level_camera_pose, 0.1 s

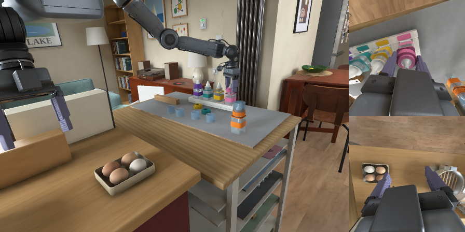R -274 157 351, 23 94 -25, -55 -9 -83, 94. L 309 309 1145, 1 100 0, 33 0 -94, 52. Base. Camera 436, -3 37 93, 100 7 0
R432539338523594475445491417094 L577577536501600500533500406052 B500500500

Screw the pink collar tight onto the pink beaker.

R431539338 L577578536501600500484500401046
